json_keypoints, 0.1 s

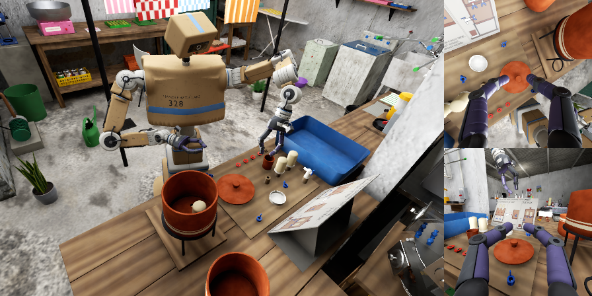R 355 23 192, 68 71 17, 73 -69 -2, 18, tips 0 -17 146, 0 17 146. L 535 250 297, 27 -32 -91, -2 -95 32, 30, tips 0 23 146, 0 -23 147. Base. Camera 1159 -152 907, -72 24 -65, 25 96 9
{"right": {"points": [273.2, -62.7, 171.2, 341.1, 35.8, 192.5, 368.4, 9.9, 191.9], "thumb": [0.0, -17.1, 145.8], "index": [0.0, 17.2, 146.2]}, "left": {"points": [502.6, 288.4, 406.5, 534.6, 226.7, 305.5, 535.7, 273.8, 289.4], "thumb": [0.0, 23.0, 145.6], "index": [0.0, -23.4, 146.6]}, "base": [0.0, 0.0, 0.000]}

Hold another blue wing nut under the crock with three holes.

{"right": {"points": [273.2, -62.8, 171.2, 341.1, 35.7, 192.6, 368.5, 9.7, 191.9], "thumb": [0.0, -17.2, 145.7], "index": [0.0, 17.3, 146.2]}, "left": {"points": [503.1, 287.8, 406.5, 534.9, 226.2, 305.5, 536.0, 273.4, 289.3], "thumb": [0.0, 22.8, 145.7], "index": [0.0, -24.1, 146.4]}, "base": [0.1, -0.2, 0.000]}
